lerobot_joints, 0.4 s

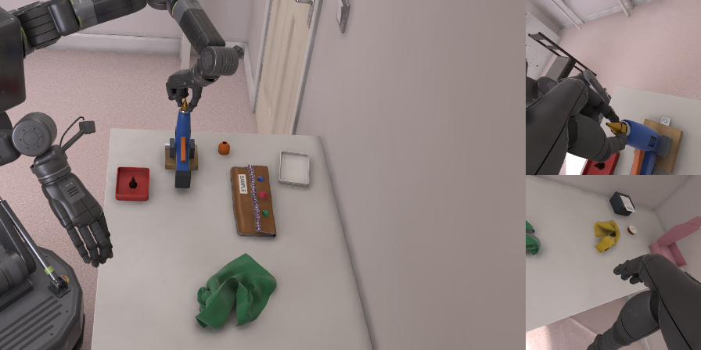R joints 97 27 -71 82 -119 89 -130, 603 -120 302, 0 0 -100, 100 0 0, 96, tips 15 -12 123, 21 106 124, 4 106 125, -13 107 122, -28 104 102. L joints 126 65 -130 92 119 -114 -153, 341 432 191, 0 0 -100, 100 5 0, 7, tips 16 -32 124, 15 -63 126, 7 -45 62, -10 -43 56, -22 -42 51. Torso joints 280. Base. Camera 1340 -702 1316, -40 63 -66, 77 63 13
{"right_j1.pos": 97.0, "right_j2.pos": 27.5, "right_j3.pos": -70.6, "right_j4.pos": 82.4, "right_j5.pos": -118.9, "right_j6.pos": 88.8, "right_j7.pos": -129.8, "right_grip.pos": 100, "right_thumb_x.pos": 15.0, "right_thumb_y.pos": -12.0, "right_thumb_z.pos": 123.1, "right_index_x.pos": 21.1, "right_index_y.pos": 105.6, "right_index_z.pos": 124.2, "right_middle_x.pos": 4.0, "right_middle_y.pos": 106.3, "right_middle_z.pos": 125.3, "right_ring_x.pos": -12.5, "right_ring_y.pos": 106.7, "right_ring_z.pos": 121.6, "right_little_x.pos": -28.2, "right_little_y.pos": 104.3, "right_little_z.pos": 102.2, "left_j1.pos": 126.4, "left_j2.pos": 64.7, "left_j3.pos": -130.2, "left_j4.pos": 92.2, "left_j5.pos": 119.4, "left_j6.pos": -114.1, "left_j7.pos": -153.4, "left_grip.pos": 7, "left_thumb_x.pos": 16.2, "left_thumb_y.pos": -31.9, "left_thumb_z.pos": 124.4, "left_index_x.pos": 15.3, "left_index_y.pos": -63.3, "left_index_z.pos": 126.1, "left_middle_x.pos": 6.8, "left_middle_y.pos": -44.8, "left_middle_z.pos": 62.4, "left_ring_x.pos": -10.5, "left_ring_y.pos": -43.0, "left_ring_z.pos": 55.7, "left_little_x.pos": -22.0, "left_little_y.pos": -42.4, "left_little_z.pos": 50.8, "t1.pos": 279.7, "forward.pos": 0.0, "left.pos": 0.0, "turn_left.pos": 0.0}

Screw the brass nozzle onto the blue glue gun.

{"right_j1.pos": 97.0, "right_j2.pos": 27.5, "right_j3.pos": -70.6, "right_j4.pos": 82.5, "right_j5.pos": -118.9, "right_j6.pos": 88.9, "right_j7.pos": -129.8, "right_grip.pos": 100, "right_thumb_x.pos": 14.9, "right_thumb_y.pos": -12.0, "right_thumb_z.pos": 123.1, "right_index_x.pos": 21.1, "right_index_y.pos": 105.6, "right_index_z.pos": 124.3, "right_middle_x.pos": 3.9, "right_middle_y.pos": 106.3, "right_middle_z.pos": 125.3, "right_ring_x.pos": -12.6, "right_ring_y.pos": 106.7, "right_ring_z.pos": 121.6, "right_little_x.pos": -28.2, "right_little_y.pos": 104.3, "right_little_z.pos": 102.2, "left_j1.pos": 127.4, "left_j2.pos": 75.3, "left_j3.pos": -127.6, "left_j4.pos": 87.9, "left_j5.pos": 131.6, "left_j6.pos": -103.0, "left_j7.pos": -114.6, "left_grip.pos": 17, "left_thumb_x.pos": 15.5, "left_thumb_y.pos": -25.6, "left_thumb_z.pos": 124.4, "left_index_x.pos": 14.6, "left_index_y.pos": -69.5, "left_index_z.pos": 125.1, "left_middle_x.pos": 6.8, "left_middle_y.pos": -44.3, "left_middle_z.pos": 66.9, "left_ring_x.pos": -10.5, "left_ring_y.pos": -41.5, "left_ring_z.pos": 59.7, "left_little_x.pos": -21.5, "left_little_y.pos": -41.4, "left_little_z.pos": 54.3, "t1.pos": 279.6, "forward.pos": -0.1, "left.pos": -0.1, "turn_left.pos": 0.0}
